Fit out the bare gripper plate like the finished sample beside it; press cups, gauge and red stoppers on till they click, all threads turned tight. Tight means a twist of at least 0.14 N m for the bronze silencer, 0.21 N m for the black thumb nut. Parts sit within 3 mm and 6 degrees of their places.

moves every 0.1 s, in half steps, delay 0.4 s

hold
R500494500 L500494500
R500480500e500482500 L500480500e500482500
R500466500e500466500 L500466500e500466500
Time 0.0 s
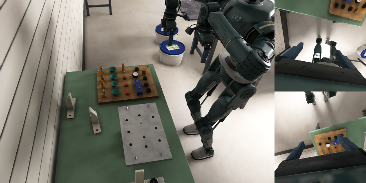C546 R547666514500600500512500401110e558621587 L577651458499600500487500599110e601612389

R500460500e500458500 L500460500e500458500
R500466500e500462500 L500466500e500462500
R500478500e500474500 L500478500e500474500
L500492500
hold
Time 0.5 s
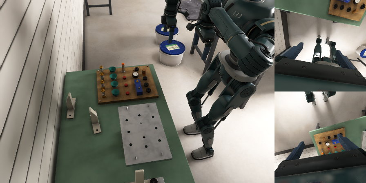C546 R547659514500600500512500401110e558615587 L577644458499600500487500599110e601606389

hold
hold
hold
hold
B503503502
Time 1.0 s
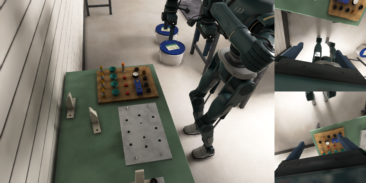C546 R547656514500600500512500401110e558612587 L577641458499600500487500599110e601602389

B506507504
B509512506
B512516508
B515519510
B517522512
B520525514
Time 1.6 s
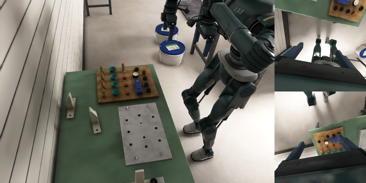C546 R545656510500600500513500401110e555612583 L576641455499600500486500599110e600602385

B523528515
B524530516
B526533518
B527535519
B528536519
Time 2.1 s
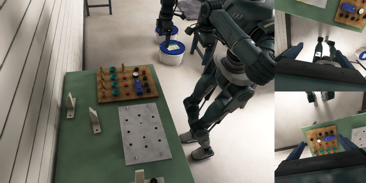C546 R536656490500600500518500402110e543612564 L570641437499600500482500598110e598602369

B529537520
B529538520
B530539520
B529538520
B529537520
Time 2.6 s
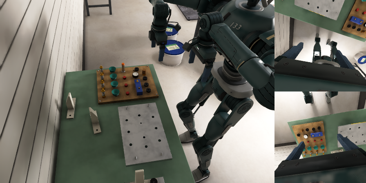C546 R527656464500600500524500403110e531612541 L564641412499600500475500597110e596602349

B528535519
B527534518
B525533518
B524531517
B522527515
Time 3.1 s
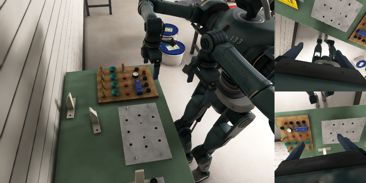C546 R517656428500600500532500405110e512612502 L558641380499600500467500594110e596602317

B519524513
B517522511
B514518510
B512514508
B509511506
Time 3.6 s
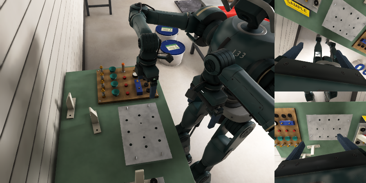C546 R512656404500600500538500407110e504612480 L556641358499600500462500592110e597602299

B505507503
hold
hold
hold
hold
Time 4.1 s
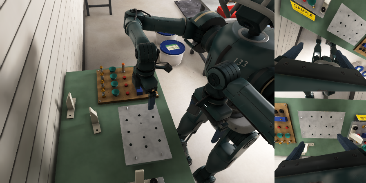C546 R509656390500600500541500409110e499612464 L555641346500600500459500591110e598602287

hold
hold
hold
L513500471
L527500441
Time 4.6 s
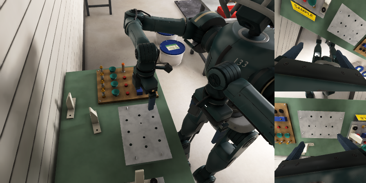C546 R510656390500600500541500409110e499612464 L555641346499600500459500591110e598602287

L536500425
L537500420
L532500429
L524500446
L514500472
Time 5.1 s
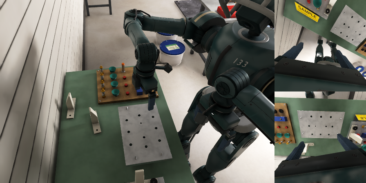C546 R509656390500600500541500409110e499612464 L559641337499600500459500591110e605605284

L505500491
hold
hold
hold
R494514522500510500500
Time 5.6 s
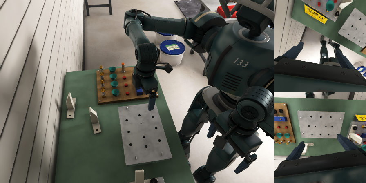C546 R510656390500600500541500409110e499612464 L565641323499600500459500591110e623611281

R488530546500522500460
R481542563500528500460
R478548572500532500460
R478550575500534500460
R480548576500536500460
R480548573500536500460
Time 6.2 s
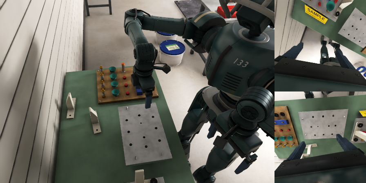C546 R507662399500600500528500404095e499615473 L565641323500600500459500591110e623611281

R478550575500534500462
R478550575500534500500
R478550575500534500500
R478550575500534500500
R478550575500536500500
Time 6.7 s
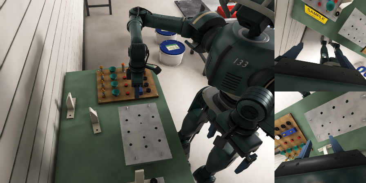C546 R501676420500600499494499400050e506622495 L565641323499600500459500591110e623611281

R480550573500536500500
R480552573500534500500
R480556570500534500500
R481560566500534500500
R482566562500536500500
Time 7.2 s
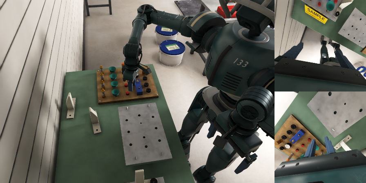C546 R496690441500600499461499408030e517626512 L565641323500600500459500591110e623611281

R484572553500536500500
R488576540500534500500e504504504
R492574527500528500500e497506497
R494560513501518501500
R500544503
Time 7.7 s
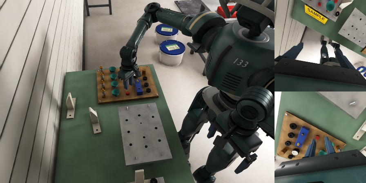C546 R491708459500600499432500426030e526629521 L565641323499600500459500591110e623611281

R500522500
R500506500
hold
hold
hold
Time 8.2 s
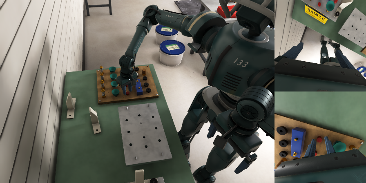C546 R490722463500600500423500437030e524631519 L565641323500600500459500591110e623611281

R502516504
R502530507
R500522506
R500508503
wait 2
R500500500500500500481
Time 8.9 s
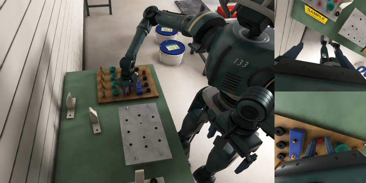C546 R490726464500600500423500436030e524632518 L565641323500600500459500591110e623611281

hold
hold
hold
hold
hold
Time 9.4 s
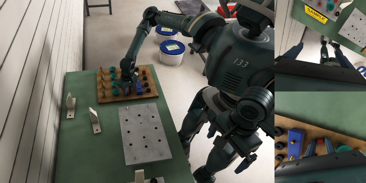C546 R490727464500600500423500436022e524633518 L565641323500600500459500591110e623611281

R500474500
R500446497
R500430482 L500500500
R502424462
R504430439
R505444423500500500500
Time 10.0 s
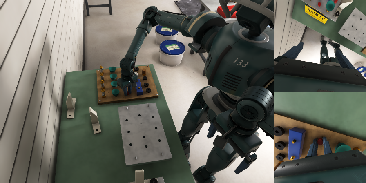C546 R490723464500600500423500437019e525631520 L565641323500600500459500591110e623611281

R504454412
R505462408
R505468408e450498433
R505472405
R505480405
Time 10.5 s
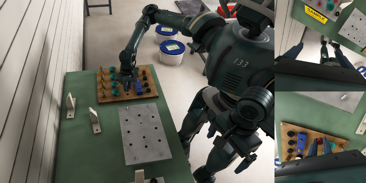C546 R491704449499600500423500437019e518629513 L565641323500600500459500591110e623611281

R506486403
R505492402
R505498402
R506506401
R506510401
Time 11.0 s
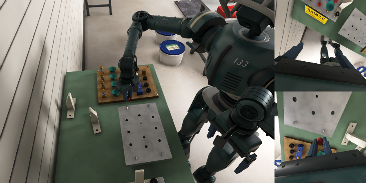C546 R492697425500600500423500437019e507630497 L565641323500600500459500591110e623610281

R505514411
R505520423
R502528453
R500530482
R500520497
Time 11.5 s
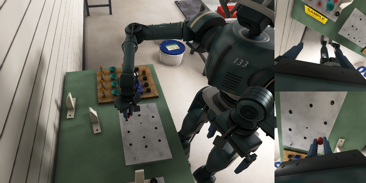C546 R493698395500600500423500437019e500634466 L565641323500600500459500591110e623610281

hold
hold
hold
hold
hold
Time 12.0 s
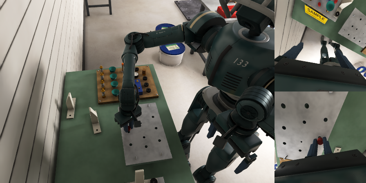C546 R494704386500600500423500437019e500637460 L565641323500600500459500591110e623610281

hold
R500508503
R500516506
R500520506
R500518503
R500518500
R500518500
R500512500
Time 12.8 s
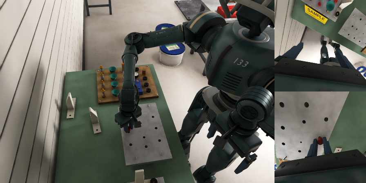C546 R494706387500600500423499437019e500638460 L565641323500600500459500591110e623610281

hold
hold
R500510500
R500518500
R500524500
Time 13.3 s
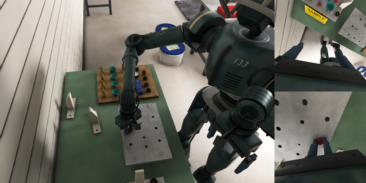C546 R494710387500600500423499437019e501640460 L565641323499600500459500591110e623610281

R500530500501500499500
R500532500
R499526501
R499508501
R499492501
R499488501
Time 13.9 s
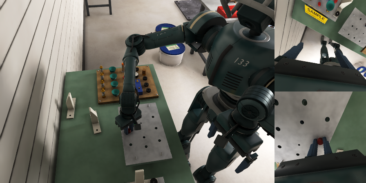C546 R494710387500600500423499437020e501640460 L566641323499600500459500591110e623610281

hold
hold
hold
R500496500
R500500500501500501511
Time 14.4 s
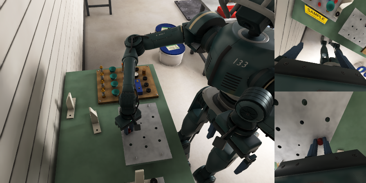C546 R494710387500600500423500437019e501640460 L565641323500600500459500591110e623611281

R499502501
hold
R500502500
hold
hold
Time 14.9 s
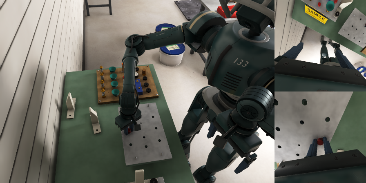C546 R494710387500600500423500437026e501640460 L565641323499600500459500591110e623610281

R500476500e496484504
R499452507e492470512
R496452537500502500500
R494464573500506500500
R493478591500508500500
R492490598500508500500
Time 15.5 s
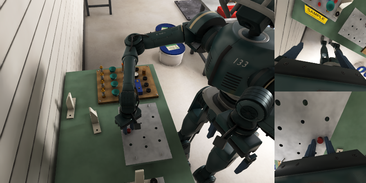C546 R493705387500600500423500437030e500637461 L565641323500600500459500591110e623611281

R494496599500508500500
R493500601500508500500
R491504600501506499500
R492508598501506499500
R492512598500508500500
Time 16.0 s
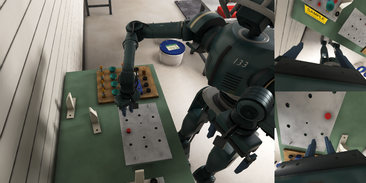C546 R492700412499600500419499442030e503632485 L565641323499600500459500591110e623611281

R492518598500508500500
R492522598501508499500
R492526595500508500500
R492532592500508500500
R491534594500508500500
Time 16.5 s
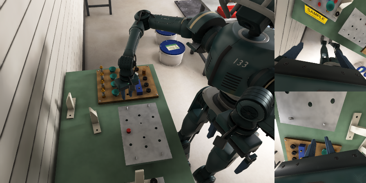C546 R490702439499600500415499448030e514630508 L565641323500600500459500591110e623611281

R492536592500508500500
R493538591500508500500
R494538581500508500500
R494538570501506501500
R497538543501504501500
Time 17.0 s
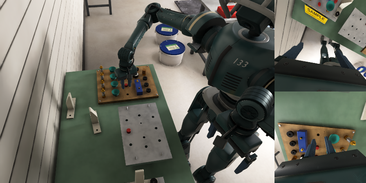C546 R488710463499600500411499454030e526629521 L565641323500600500459500591110e623611281

R499534516
R499520501
hold
R500500500
hold
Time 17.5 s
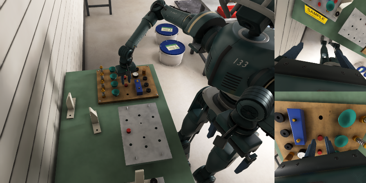C546 R487721481499600500409499459030e533628527 L565641323500600500459500591110e623611281

hold
hold
R500516500501500499500
R501530501
R501524501
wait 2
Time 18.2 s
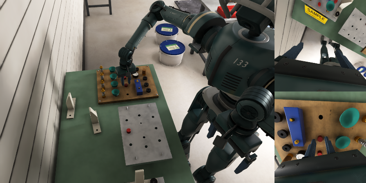C546 R487722481499600500409499459030e533628526 L565641323500600500459500591110e623611281

R500500500500500500481
hold
hold
hold
hold
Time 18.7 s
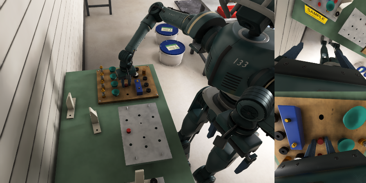C546 R488726481499600501409500459026e531630525 L565641323500600500459500591110e623611281

hold
R500474497
R502448491
R517442467
R529448438e491492495
R535454419e478496486
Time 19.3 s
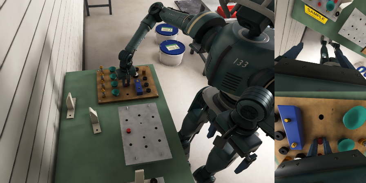C546 R487724481499600501409500459019e532629526 L565641323500600500459500591110e623611281

R538458416
R539462414
R539464414
R539466412
R539470412
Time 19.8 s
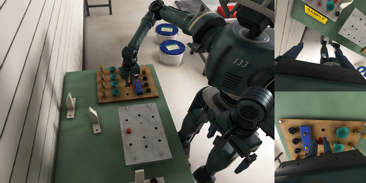C546 R495710464499600501409500459019e530627524 L565641323500600500459500591110e623611281

R541476410
R541480410e445508429
R542482409
R542488409
R540494407
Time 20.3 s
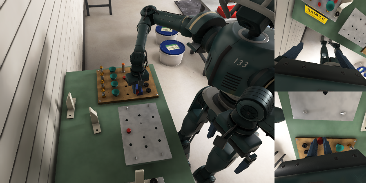C546 R506701439499600501409500459019e517631511 L565641323500600500459500591110e623611281

R540496407
R542500409
R543504407
R538508413
R533512425
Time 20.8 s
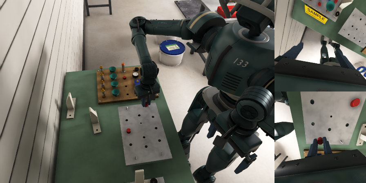C546 R517698414500600501409500459019e504635486 L565641323500600500459500591110e623611281

R520522454
R508528483
R500518497
R501506501
hold
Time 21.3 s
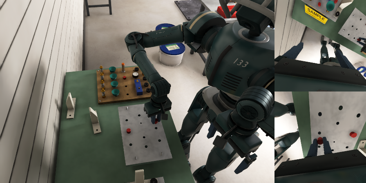C546 R526702393500600501409500459019e501640462 L565641323500600500459500591110e623611281

R500500500
hold
hold
hold
R500506500
R500512500
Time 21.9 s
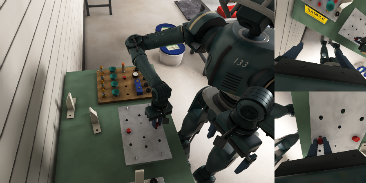C546 R526704392500600501409500459019e501642462 L565641323500600500459500591110e623611281

R500516500
R500518500
R500520500e500502500
R500518500
R500510500
hold
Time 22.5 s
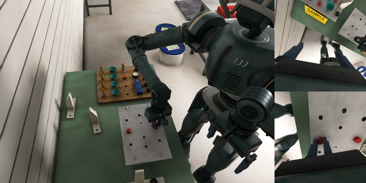C546 R526707392500600501409500459019e502643462 L565641323500600500459500591110e623611281

R500504500
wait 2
R500512500
R500518500
R500526500
R500532500
hold
R499522501
